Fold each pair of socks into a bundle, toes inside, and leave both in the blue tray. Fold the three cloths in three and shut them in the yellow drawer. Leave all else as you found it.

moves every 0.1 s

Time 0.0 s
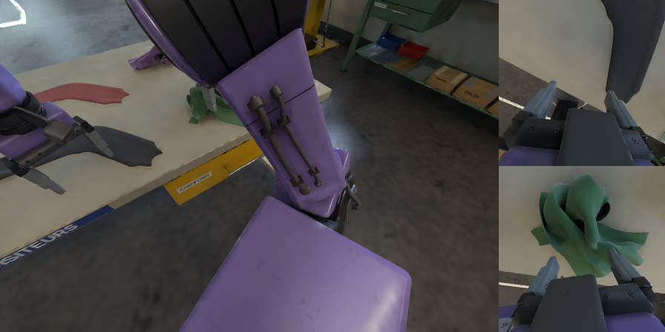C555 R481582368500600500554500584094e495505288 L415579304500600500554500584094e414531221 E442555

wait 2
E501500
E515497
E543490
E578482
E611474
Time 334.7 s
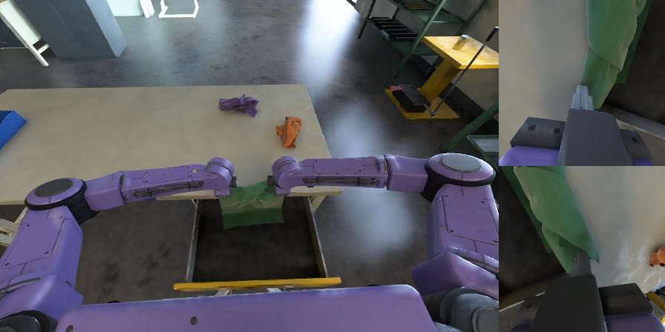C554 R526660342499594533497467594000e601579300 L477660341499594533502533406000e401591294 E497554

hold
hold
hold
hold
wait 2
R502512497 L499511497
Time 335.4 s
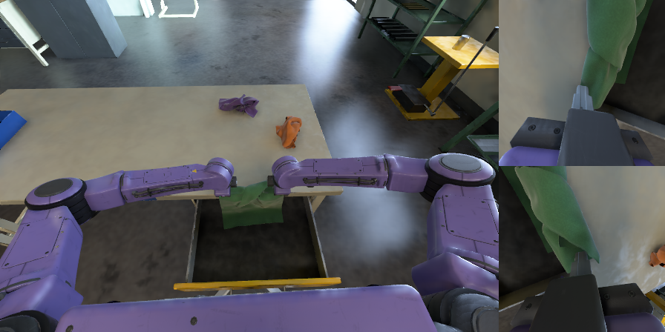C554 R526660342499594533497467594000e601579300 L477660341499594533502533406000e401591294 E497554

R502510497 L499510497
R502509496 L499508497
R501508497
L499507498
R501507498
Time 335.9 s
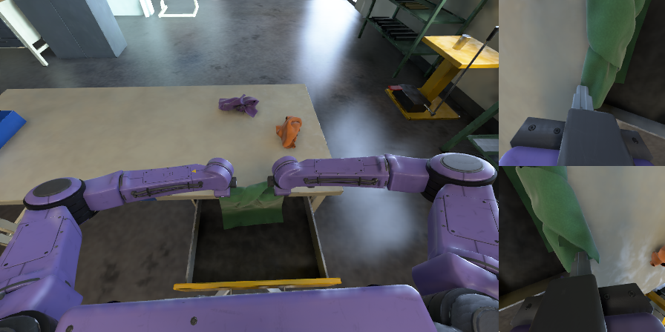C554 R526660341499595532497468595000e602579300 L477660340499595532502532405000e401591293 E497554

hold
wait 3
R501507503 L499507503
R501508508 L499508508
R500508516 L499508516
R500508524 L499508524
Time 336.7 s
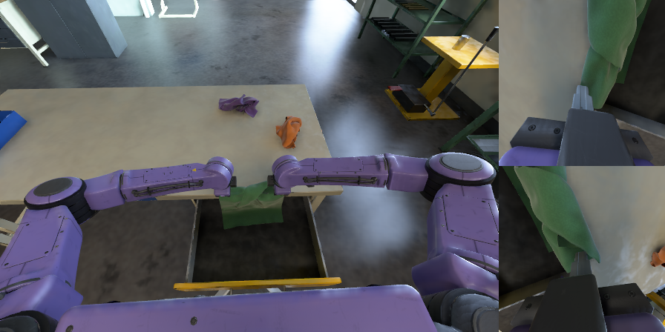C554 R526660342499595532497468595000e601579301 L477660341499595532502532405000e402591294 E497554

R500508530 L498508529e509504504
R500508532 L498508531e510505504
R500508532 L498508531
R500508531e490507505 L498508531
R500508528 L498508528
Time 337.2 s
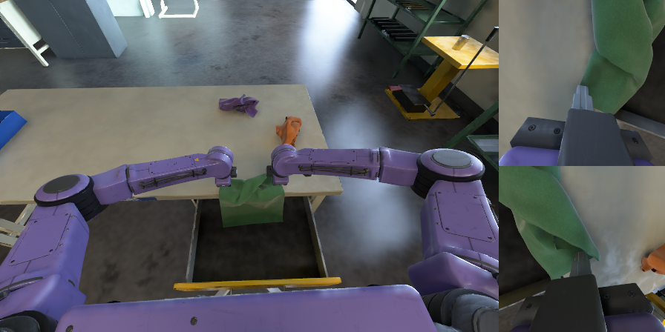C554 R526660353499595531497469595000e597579303 L477660351499595531502531405000e405591296 E497554

R501508523 L498508524
R501508516
hold
hold
L499508504
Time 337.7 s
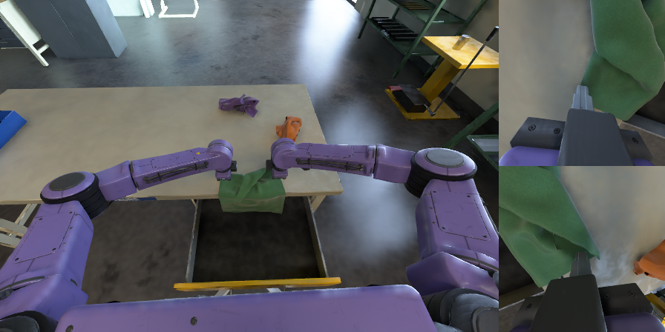C554 R526660358499595531498469595000e596579304 L477660357499595532502532405000e407590297 E497554

hold
hold
hold
hold
hold
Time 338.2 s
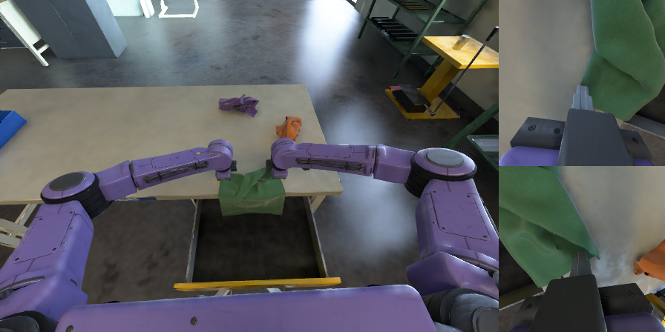C554 R526660358499595532498468595000e595579304 L477660357499595532502532405000e407590297 E497554

hold
hold
hold
hold
hold
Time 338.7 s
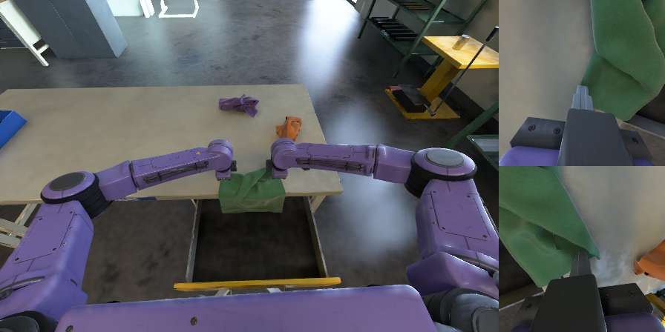C554 R526660358499595532498468595000e595579304 L477660357499595532502532405000e407590297 E497554

hold
hold
hold
hold
hold
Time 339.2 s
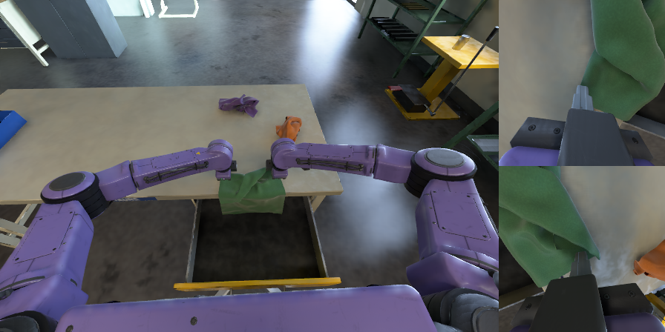C554 R526660358499595532498468595000e595579304 L477660357499595532502532405000e407590297 E497554

hold
hold
hold
hold
R501508507 L499508507
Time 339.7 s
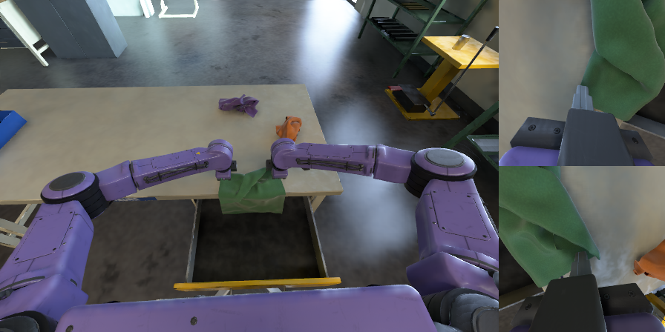C554 R526660358499595532498468595000e595579304 L477660357499595532502532405000e407590297 E497554

R501508513 L499508512
R500508521 L498508520
R500508527 L498508527
R500508531 L498508532e515505505
R500508533 L498508534e517506505
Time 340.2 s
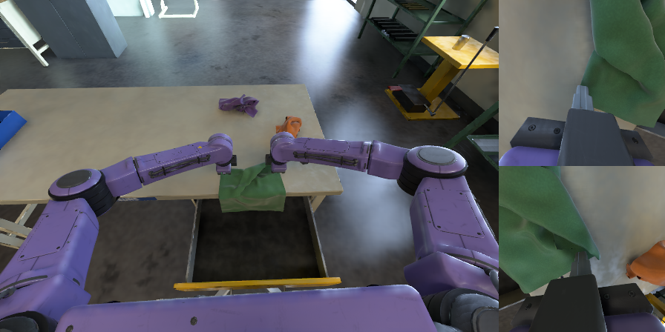C554 R526660366499595531498469595000e592579306 L477660364499595531502531405000e410590299 E497554

R500508534 L498508534
R500508534e484509505 L498508534
R500508534 L498508534
R500508534 L498508534
R500508534 L498508534
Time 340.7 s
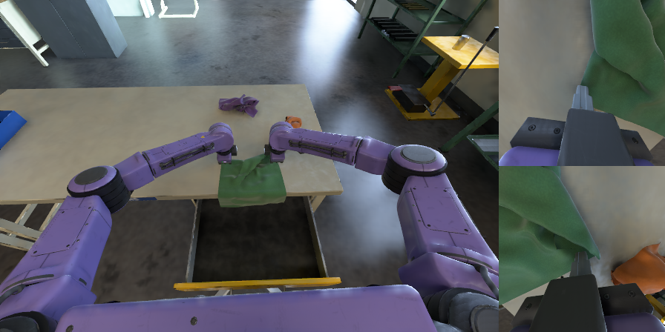C554 R525660377499595531498469595000e586581308 L476660376499595531502531405000e418591301 E497554

R500508534 L498508534
R500508534 L498508534
R500509533 L498509534e532504505
R500509530 L498509530e530504504
R500509524 L499509524e526504502
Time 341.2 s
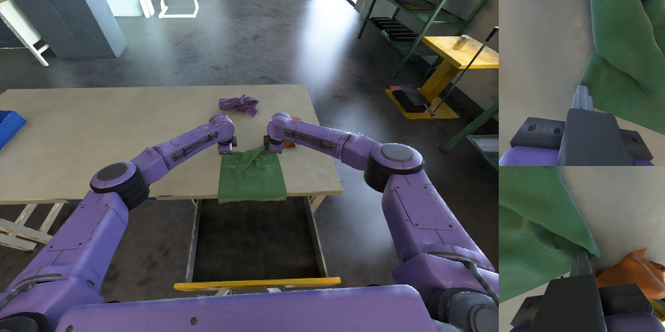C554 R525660389499595531498469595000e577583311 L476660387499595531502531405000e428591304 E497554

R500509517 L499509516
hold
hold
L499509504
hold
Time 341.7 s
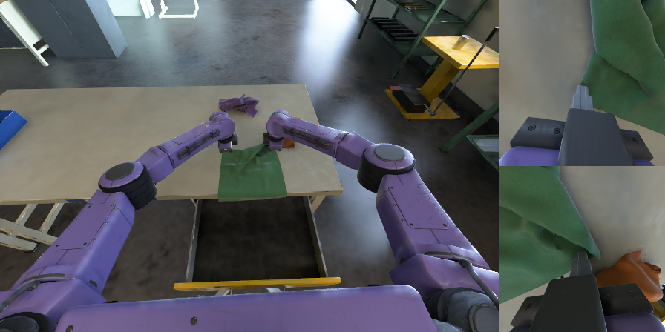C554 R525660391499595531498469595000e574584311 L476660390499595532502532405000e432591304 E497554

hold
hold
hold
hold
hold
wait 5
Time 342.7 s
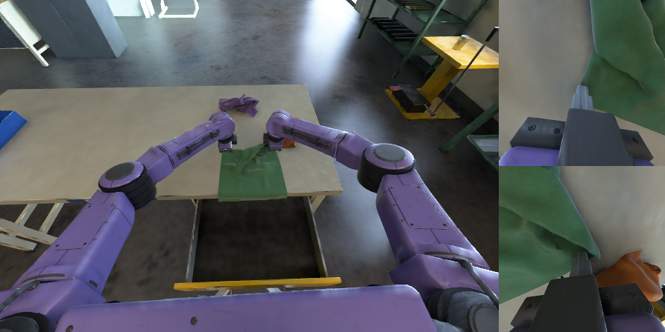C554 R525660391499595532498468595000e574584311 L476660390499595532502532405000e432591304 E497554

R501508506 L499508508
R501508510 L499508512
R500508512 L499508516
R500508513 L499508515
L499508512
